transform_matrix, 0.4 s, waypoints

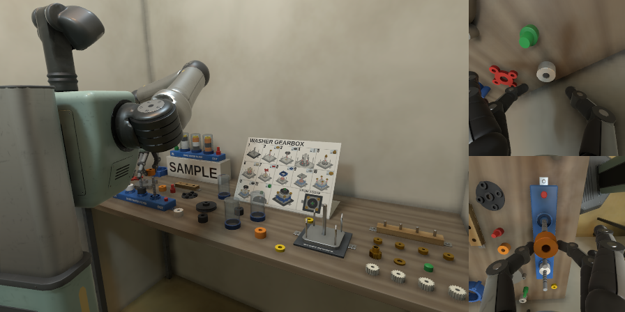R 479 38 976, -4 0 -100, -96 26 4, 31, tips 0 -27 144, 23 82 144, 0 22 146, -23 78 145. L 732 398 884, 30 13 -95, -49 87 -4, 61, tips 0 40 145, 23 -102 129, 0 -39 146, -23 -101 130. Base. Camera -549 -564 1291, 95 21 -22, 21 -98 -3
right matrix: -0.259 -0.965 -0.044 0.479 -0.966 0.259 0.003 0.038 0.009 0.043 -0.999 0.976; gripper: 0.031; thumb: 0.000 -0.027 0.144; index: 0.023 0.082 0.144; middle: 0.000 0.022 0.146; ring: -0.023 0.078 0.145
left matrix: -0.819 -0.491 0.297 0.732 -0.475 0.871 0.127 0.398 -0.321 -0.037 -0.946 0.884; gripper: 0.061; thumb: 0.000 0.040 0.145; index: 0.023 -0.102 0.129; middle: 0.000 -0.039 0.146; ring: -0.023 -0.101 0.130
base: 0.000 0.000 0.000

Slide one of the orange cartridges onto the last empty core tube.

right matrix: -0.259 -0.965 -0.044 0.477 -0.966 0.259 -0.006 0.030 0.017 0.041 -0.999 0.973; gripper: 0.017; thumb: 0.000 -0.014 0.141; index: 0.023 0.081 0.144; middle: 0.000 0.004 0.140
left matrix: -0.819 -0.491 0.297 0.732 -0.478 0.870 0.120 0.397 -0.317 -0.043 -0.947 0.884; gripper: 0.062; thumb: 0.000 0.041 0.145; ring: -0.023 -0.102 0.130
base: 0.000 0.000 0.001
